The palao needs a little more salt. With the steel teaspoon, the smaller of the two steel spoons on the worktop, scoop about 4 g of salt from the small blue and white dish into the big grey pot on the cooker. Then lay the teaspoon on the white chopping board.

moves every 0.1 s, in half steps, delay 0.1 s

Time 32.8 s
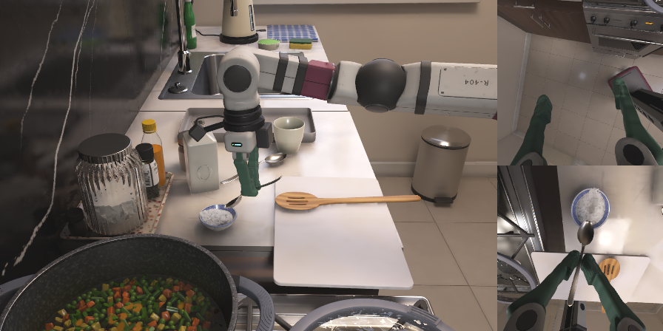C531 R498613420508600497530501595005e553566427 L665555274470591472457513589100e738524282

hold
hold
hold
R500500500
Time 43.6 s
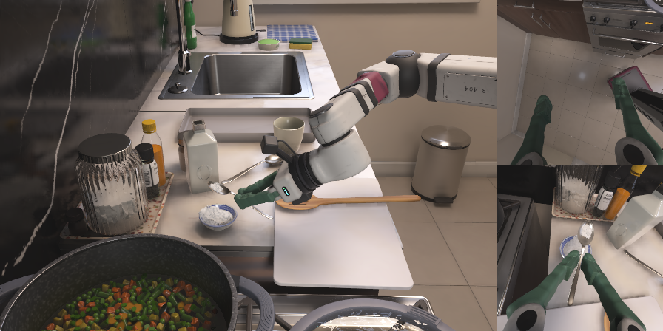C531 R493619423420555525530501595005e572570455 L665555274470591472457513589100e738524282

R500500500
hold
R500500500501500502500
hold
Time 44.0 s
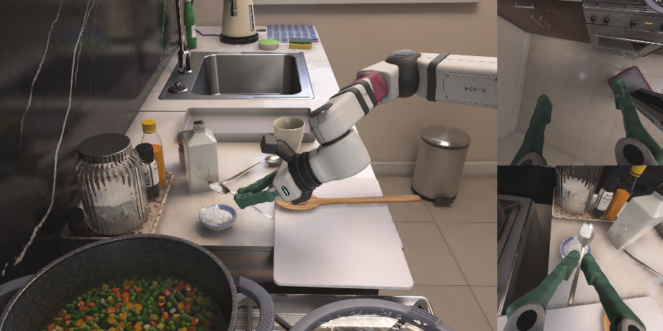C531 R493619423420555525530501595005e572570455 L665555274470591472457513589100e738524282

hold
hold
hold
hold
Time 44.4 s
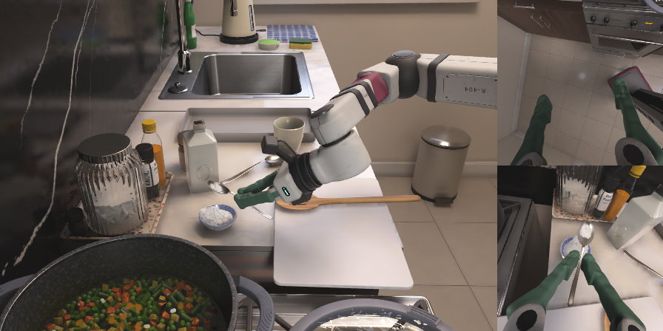C531 R493619423420554525530500595005e572570455 L665555274470591472457513589100e738524282

hold
hold
hold
hold
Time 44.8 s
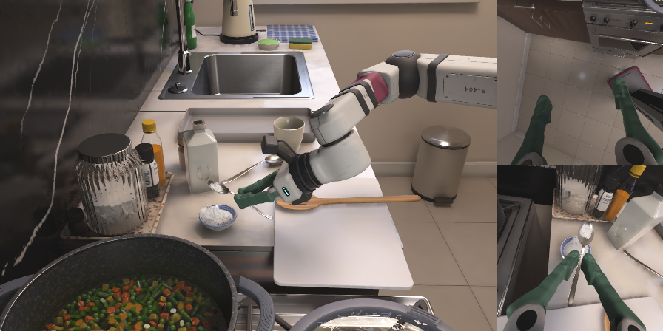C531 R493619423420554525530500595005e572570455 L665555274470591472457513589100e738524282

hold
hold
hold
hold
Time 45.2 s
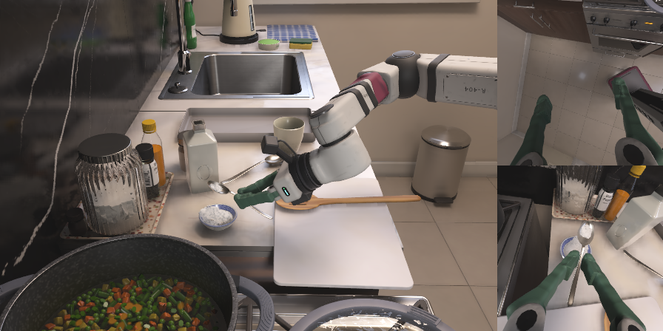C531 R493619423420554525530500595005e572570455 L665555274470591472457513589100e738524282

hold
hold
hold
hold
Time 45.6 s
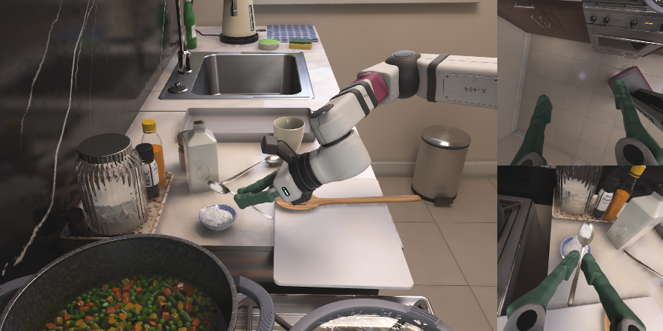C531 R493619423420554525530500595005e572570455 L665555274470591472457513589100e738524282

hold
hold
hold
hold
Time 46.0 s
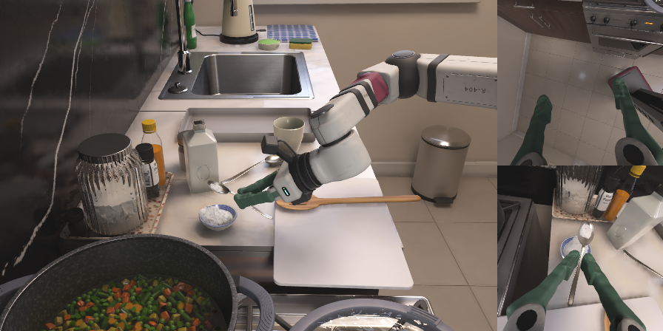C531 R493619423420554525530500595005e572570455 L665555274470591472457513589100e738524282

hold
hold
hold
hold
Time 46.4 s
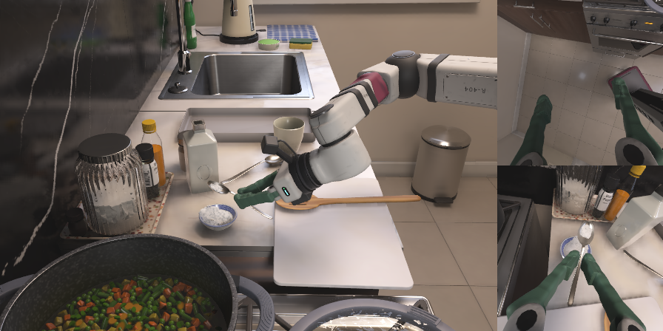C531 R493619423420554525530500595005e572570455 L665555274470591472457513589100e738524282

hold
hold
hold
hold
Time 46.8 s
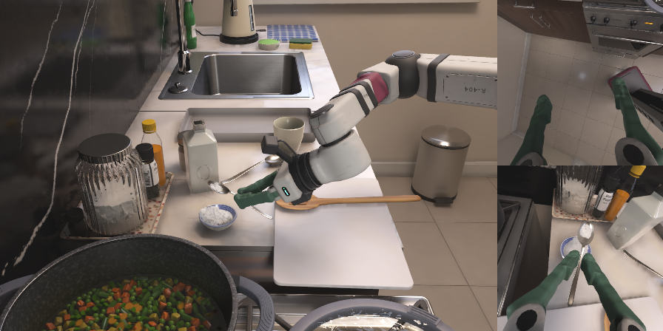C531 R493619423420554525530500595005e572570455 L665555274470591472457513589100e738524282

hold
hold
hold
hold
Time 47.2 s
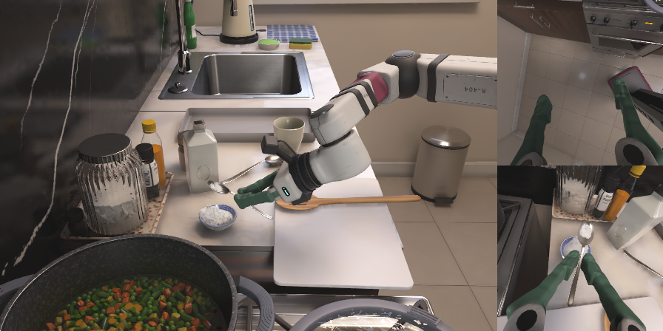C531 R493619423420554525530500595005e572570455 L665555274470591472457513589100e738524282

hold
hold
hold
hold
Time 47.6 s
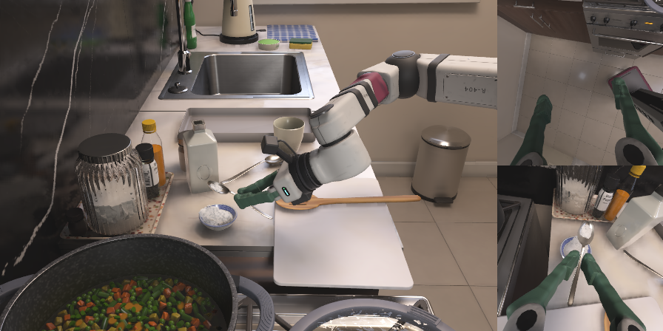C531 R493619423420554525530500595005e572570455 L665555274470591472457513589100e738524282

hold
R504502498499502492500
R507504497495502483500
R508504494491504475500
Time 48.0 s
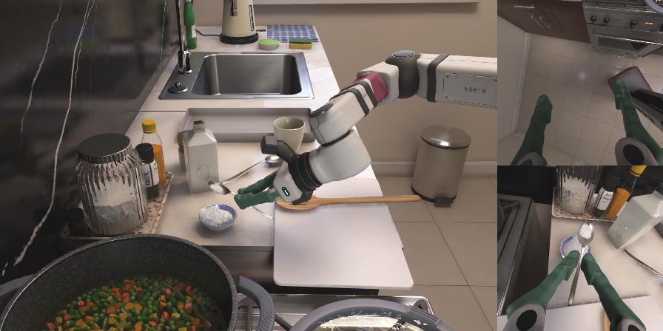C531 R493619422421556525531500595005e571570454 L665555274470591472457513589100e738524282

R509504492488506468500
R509504492487506466500
R509504492487504466500
R508506492487504466500
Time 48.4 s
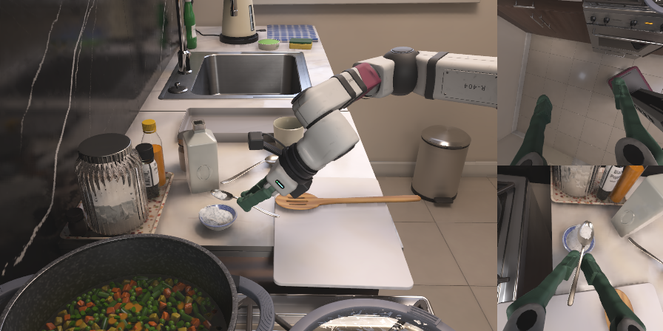C531 R495620421437574523534501594005e569568452 L665555274470591472457513589100e738524282

R506506493487506466500
R504506494487506466500
R502506495487506466500
R500506496489506470500
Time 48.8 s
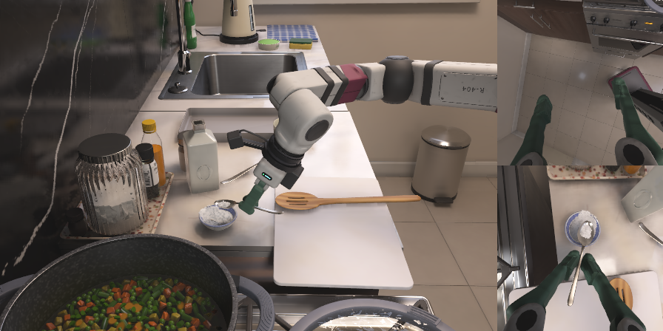C531 R496621420459590516538501592005e565571447 L665555274470591472457513589100e738524282

R498508496491504474500
R497510499495502483500
R495510502496500491500
R493510505498500495500
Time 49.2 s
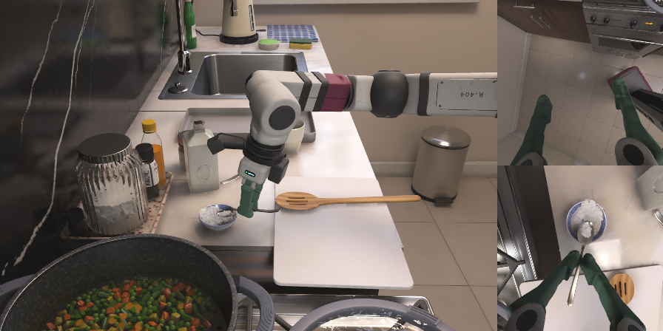C531 R496623419479597510541500591005e561575440 L665555274470591472457513589100e738524282

R493512505498500496500
R492512506
R490512507502500504500
R487508506505500511500
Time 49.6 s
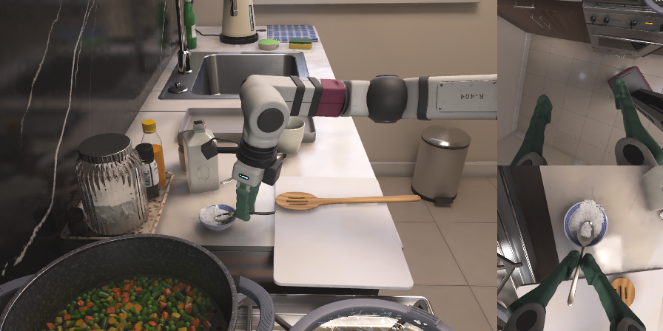C531 R494626420482598508541500591005e559576437 L665555274470591472457513589100e738524282

R490506507508500518500
R494504507510500524500
R496502506512500527500
R499500503512500527500
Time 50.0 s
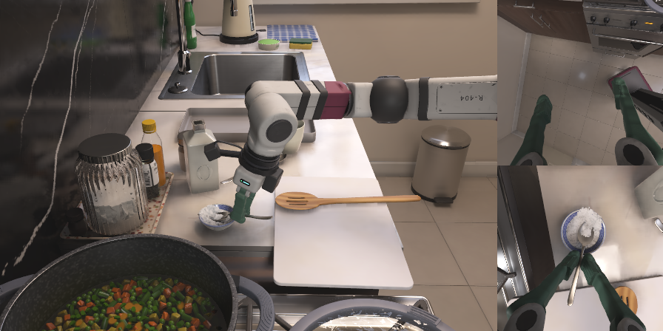C531 R492627421470594514541499591005e562577441 L665555274470591472457513589100e738524282

R500498500512500527500
R504494498513500529500
R505488498513500529500
R504482500513496529500
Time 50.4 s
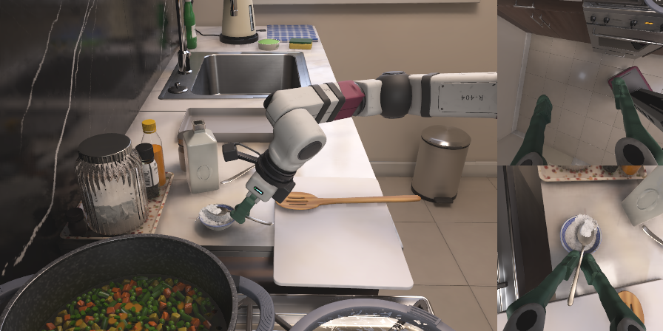C531 R492627421450583523541500591005e566577447 L665555274470591472457513589100e738524282

R502478505512490532500
R501474508512488532500
R501474506511488530500
R500480504509490525500
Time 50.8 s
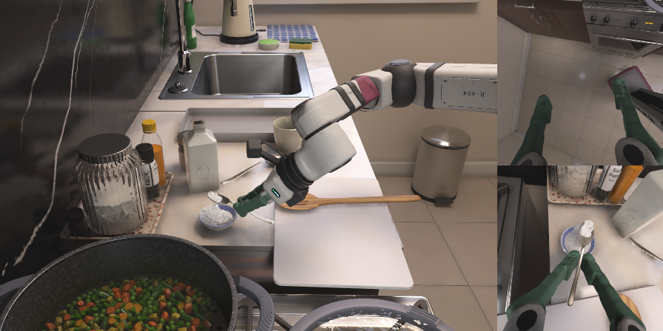C531 R493622422430566526535500594005e570573452 L665555274470591472457513589100e738524282

R500486504508494518500
R499492503505496511500
hold
hold
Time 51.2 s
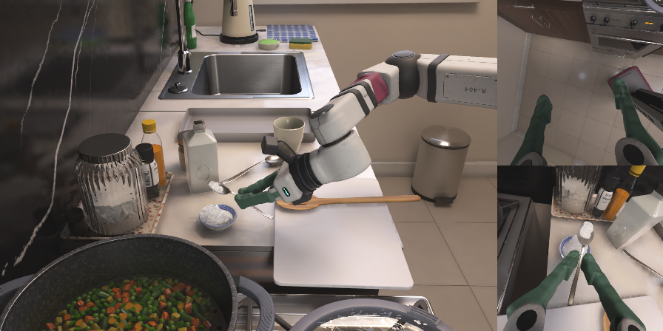C531 R493619423420554525530500595005e572570455 L665555274470591472457513589100e738524282

hold
hold
hold
hold
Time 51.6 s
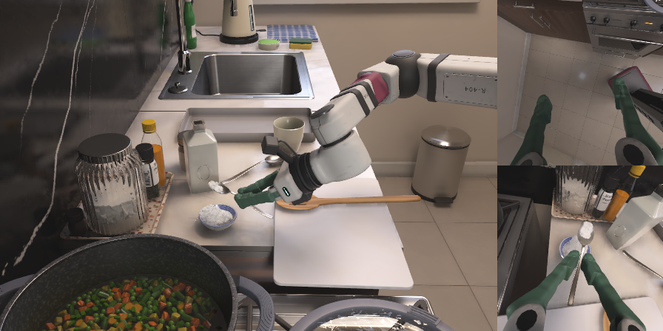C531 R493619423420554525530500596005e572570455 L665555274470591472457513589100e738524282

hold
hold
hold
hold
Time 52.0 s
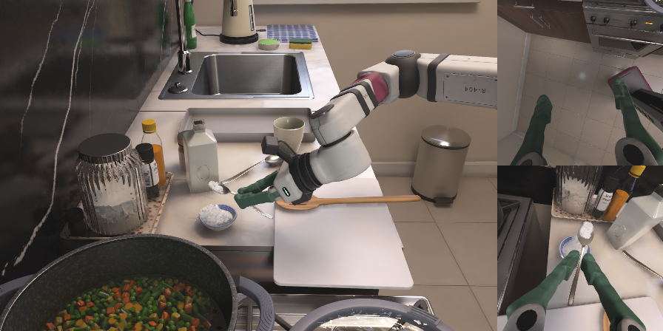C531 R493619423420554525530500595005e572570455 L665555274470591472457513589100e738524282

hold
hold
hold
hold
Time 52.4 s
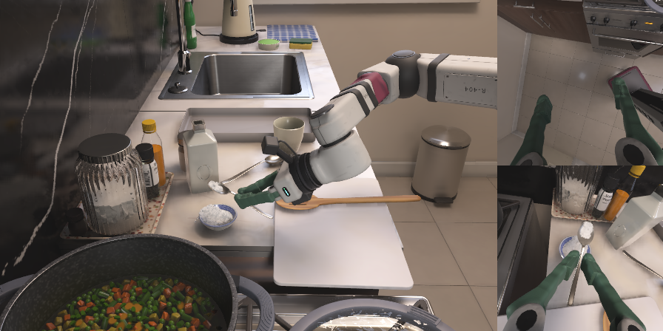C531 R493619423420554525530500595005e572570455 L665555274470591472457513589100e738524282

hold
hold
hold
hold
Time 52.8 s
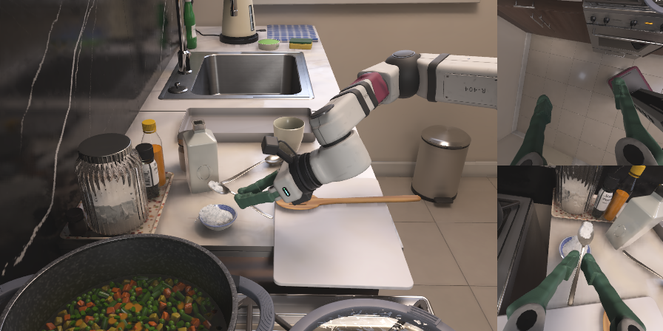C531 R493619423420554525530500595005e572570455 L665555274470591472457513589100e738524282

hold
hold
hold
hold
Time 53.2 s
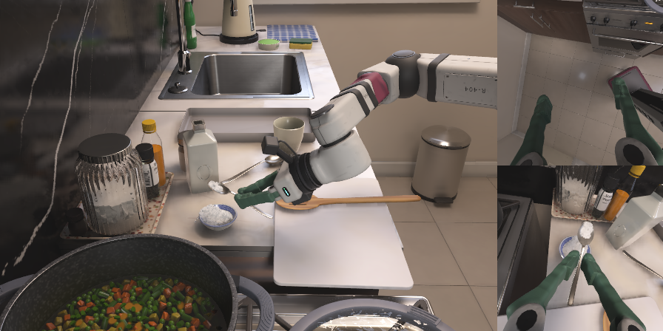C531 R493619423420554525530500595005e572570455 L665555274470591472457513589100e738524282

hold
hold
hold
hold
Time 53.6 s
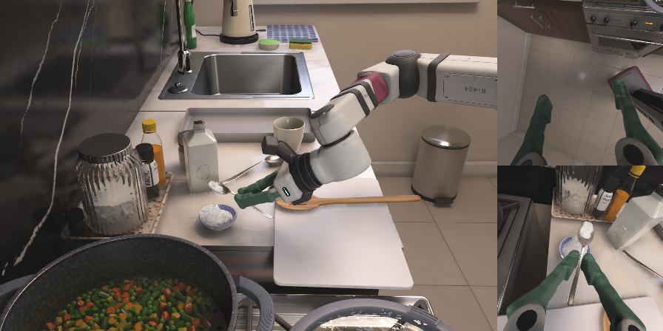C531 R493619423420554525530500595005e572570455 L665555274470591472457513589100e738524282

hold
hold
hold
hold
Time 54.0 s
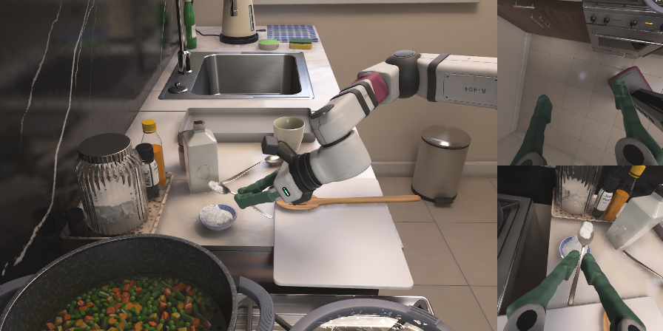C531 R493619423420554525530500595005e572570455 L665555274470591472457513589100e738524282

hold
hold
hold
hold
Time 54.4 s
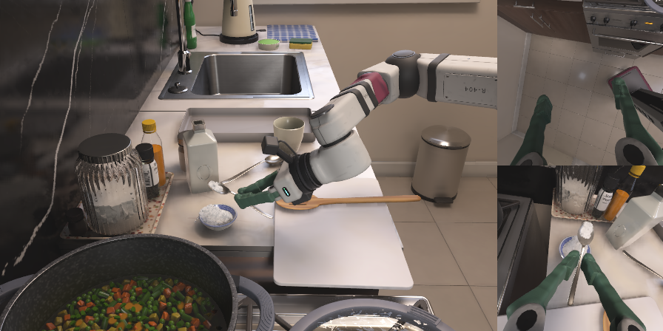C531 R493619423420554525530500595005e572570455 L665555274470591472457513589100e738524282

hold
hold
hold
hold
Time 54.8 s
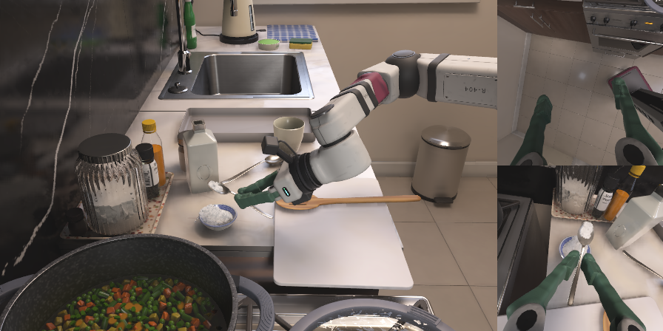C531 R493619423420554525530500595005e572570455 L665555274470591472457513589100e738524282

hold
hold
hold
hold
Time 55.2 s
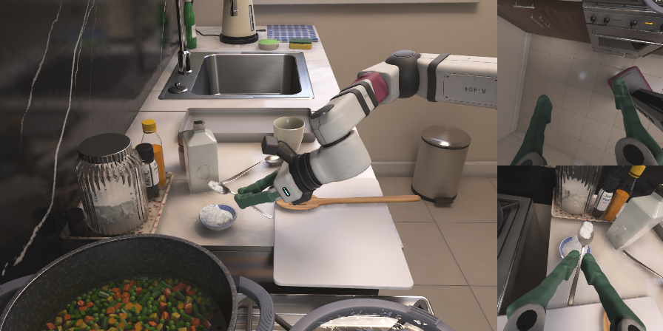C531 R493619423420554525530500595005e572570455 L665555274470591472457513589100e738524282

hold
R499496498
R499492494499498498500
R499482483498494496500
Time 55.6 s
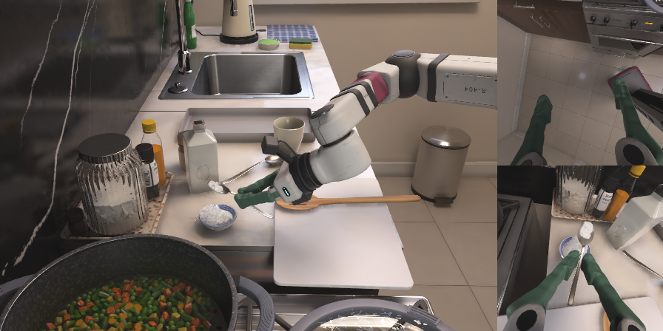C531 R493619423420554525530500595005e572570455 L665555274470591472457513589100e738524282

R499470472499490494500
R496460462499486492500
R496454456498484490500
R496452456498484490500
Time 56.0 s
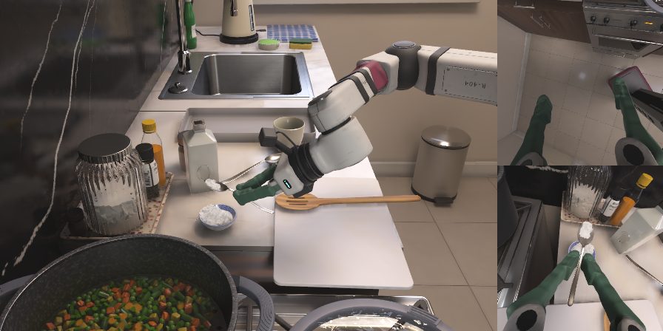C531 R492611416421559518521499598005e569563453 L665555274470591472457513589100e738524282

R496454456497484493500
R494460452497484493500
R493466444499484492500
R493476435499482492500
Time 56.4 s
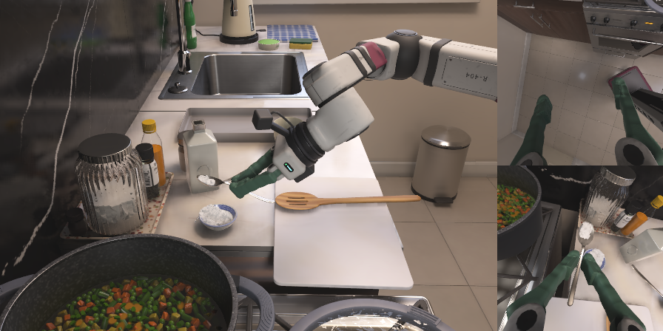C531 R491603407423564509511500599005e568560451 L665555274470591472457513589100e738524282

R495484428499482494500
R494486426499482494500
R493486424501482493500
R495486424502482495500
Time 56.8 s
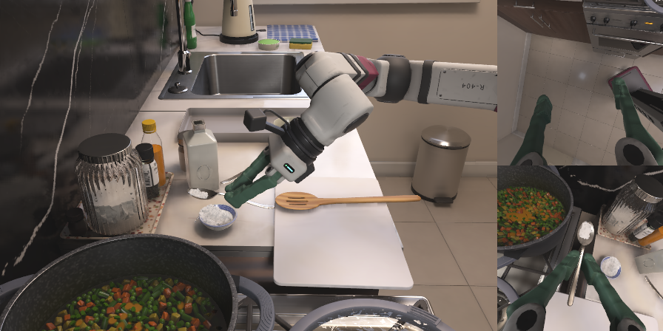C531 R490598392427568498498500600005e562570443 L665555274470591472457513589100e738524282

R495486424500482496500
R495486428497482493500
R494486433494484492500
R496488445489490490500
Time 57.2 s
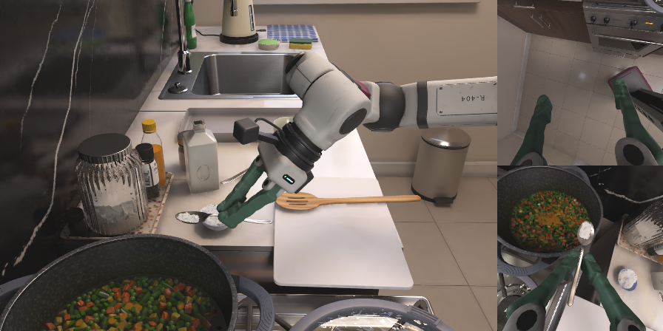C531 R488595375432572489484500599005e555577429 L665555274470591472457513589100e738524282

R498490460483496486500
R498492470476500484500
R498494477472502482500
R498494481471502480500
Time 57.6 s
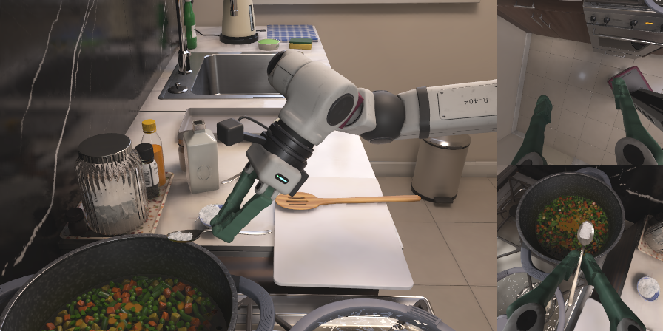C531 R487593365440577476480515597005e553577421 L665555274470591472457513589100e738524282

R498492481470502481500
R496492482470504481500
R496494482471504480500
R498494481471502480500
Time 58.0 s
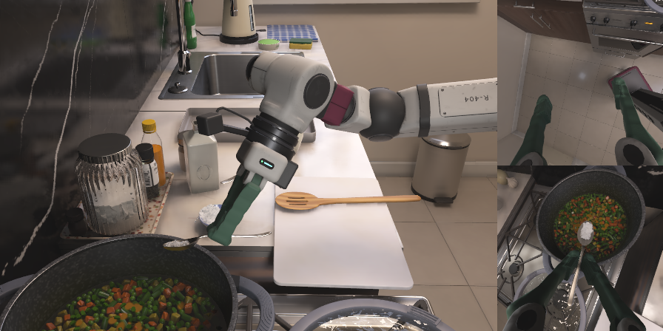C531 R487591361452578460487539591005e552575420 L665555274470591472457513589100e738524282

R498494481471502480500
R498496486470504482500
R499496492469504485500
R499496498467506489500
